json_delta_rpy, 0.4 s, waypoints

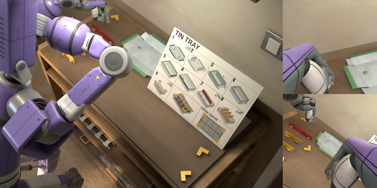R 355 40 253, -1 0 -100, 100 0 -1, 0, tips 21 44 80, 18 48 125, 6 44 74, -10 40 66. L 633 190 137, 15 -42 -89, -99 -9 -12, 0, tips 21 -44 80, 18 -48 125, 6 -44 74, -10 -40 66. Base. Camera -50 -818 1184, 39 45 -80, 74 -67 -1

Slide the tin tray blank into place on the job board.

{"right": {"position": {"x": -0.3, "y": -0.1, "z": -0.1}, "thumb": {"thumb_x": 0.7, "thumb_y": -0.1, "thumb_z": 0.5}, "index": {"index_x": -0.1, "index_y": 0.4, "index_z": 0.2}, "middle": {"middle_x": -0.2, "middle_y": -0.5, "middle_z": 0.0}, "ring": {"ring_x": 0.0, "ring_y": 0.0, "ring_z": -0.1}}, "left": {"position": {"x": 61.7, "y": -55.6, "z": -2.0}, "rotation": {"roll": 13.7, "pitch": -9.7, "yaw": -3.6}, "thumb": {"thumb_x": -0.1, "thumb_y": -0.7, "thumb_z": -0.4}, "index": {"index_x": -0.4, "index_y": 0.0, "index_z": -0.1}, "middle": {"middle_x": 0.0, "middle_y": 0.3, "middle_z": 0.4}, "ring": {"ring_x": 0.0, "ring_y": 0.0, "ring_z": -0.1}}, "base": {"forward": 0.0, "left": -0.2, "turn_left": 0.0}}
